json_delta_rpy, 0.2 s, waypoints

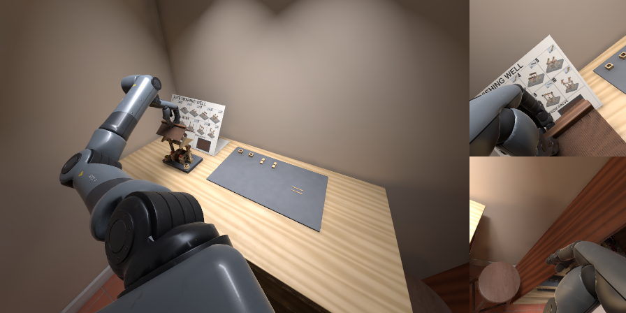R 540 -274 1140, 0 0 -100, 100 0 0, 96, tips 17 -13 122, 29 106 123, 6 107 125, -18 107 121. L 182 819 1043, 0 0 -100, -86 -51 0, 6, tips 17 -35 123, 24 -57 124, 6 -57 124, -14 -42 56. Base. Head 60 39. Camera 93 75 1400, 39 67 -63, 87 -50 0

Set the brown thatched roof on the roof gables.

{"right": {"position": {"x": 0.6, "y": -0.6, "z": -0.5}}, "left": {"position": {"x": -1.5, "y": 1.9, "z": -24.1}, "rotation": {"roll": 0.4, "pitch": -0.2, "yaw": 0.3}, "grip": 0.00, "thumb": {"thumb_x": 4.2, "thumb_y": -29.6, "thumb_z": -13.5}, "index": {"index_x": -1.1, "index_y": 15.5, "index_z": -5.9}, "middle": {"middle_x": 0.0, "middle_y": 14.9, "middle_z": -7.5}, "ring": {"ring_x": 0.2, "ring_y": 0.4, "ring_z": 0.7}}, "base": {"forward": -0.1, "left": 0.3, "turn_left": 0.0}, "head": {"pan": -0.6, "tilt": 0.0}}
